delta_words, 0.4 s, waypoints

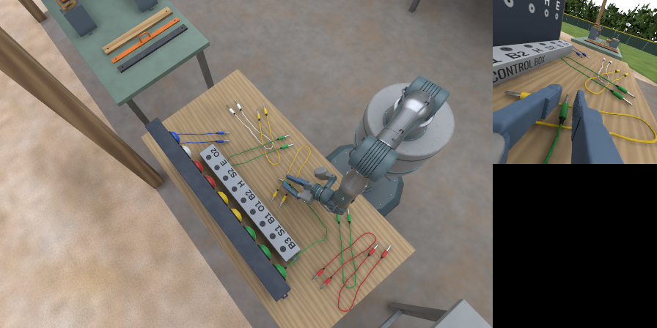R 61 1335 434, -76 35 54, 58 0 82, 23. Base. Camera 1382, -9 93 36, 100 9 0

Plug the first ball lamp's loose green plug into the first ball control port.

R right 1 down 31 near 2 ccw 1 B500500500
